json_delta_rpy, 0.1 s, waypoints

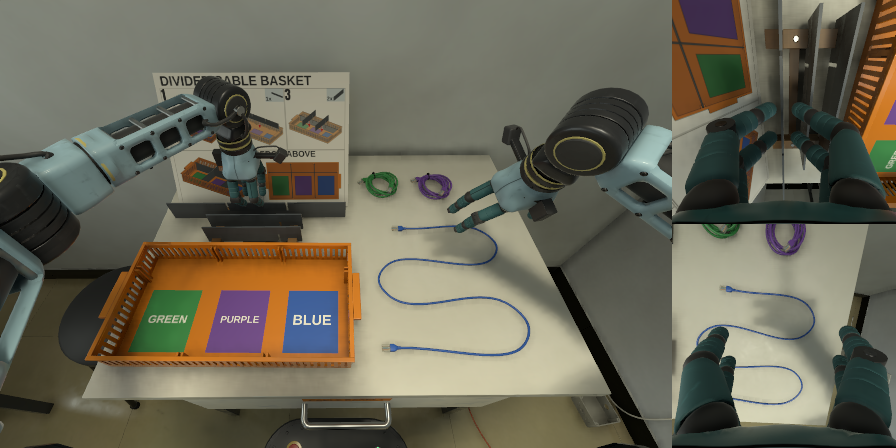R 465 -278 927, 33 -4 -94, 16 -98 9, 112, tips 19 -66 131, 19 66 131, -19 66 131, -19 -66 131. L 582 185 843, 0 0 -100, -100 1 0, 15, tips 19 16 131, 19 -16 131, -19 -16 131, -19 16 131. Base. Head 0 52. Camera 129 0 1319, 62 0 -79, 0 -100 0

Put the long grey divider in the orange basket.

{"right": {"position": {"x": 0.6, "y": -0.5, "z": -0.6}, "rotation": {"roll": -0.1, "pitch": 0.0, "yaw": 0.0}, "thumb": {"thumb_x": 0.0, "thumb_y": 0.1, "thumb_z": 0.1}, "index": {"index_x": 0.0, "index_y": -0.1, "index_z": 0.1}, "middle": {"middle_x": 0.0, "middle_y": -0.1, "middle_z": 0.0}, "ring": {"ring_x": 0.0, "ring_y": 0.2, "ring_z": 0.1}}, "left": {"position": {"x": 0.4, "y": -0.2, "z": -0.3}, "rotation": {"roll": 0.0, "pitch": -0.6, "yaw": 0.3}, "thumb": {"thumb_x": 0.0, "thumb_y": 0.2, "thumb_z": 0.1}, "index": {"index_x": 0.0, "index_y": -0.4, "index_z": 0.1}, "middle": {"middle_x": 0.0, "middle_y": -0.4, "middle_z": 0.1}, "ring": {"ring_x": 0.0, "ring_y": 0.4, "ring_z": 0.1}}, "base": {"forward": 0.1, "left": 0.0, "turn_left": 0.0}, "head": {"pan": -0.1, "tilt": 0.0}}
